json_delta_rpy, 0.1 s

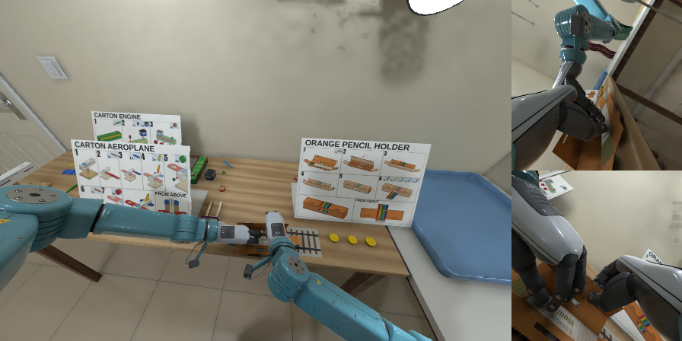R 471 -29 53, 50 4 -87, 87 5 50, 2, tips 15 41 123, 21 63 124, 5 53 125. L 433 27 21, 31 -49 -82, 10 87 -48, 1, tips 15 -39 124, 21 -56 125, 4 -56 125. Base. Head 3 41. Camera 160 4 569, 75 4 -66, 5 -100 0

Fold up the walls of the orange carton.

{"right": {"position": {"x": -0.3, "y": -0.1, "z": 0.4}, "grip": 0.00}, "left": {"grip": 0.13}}
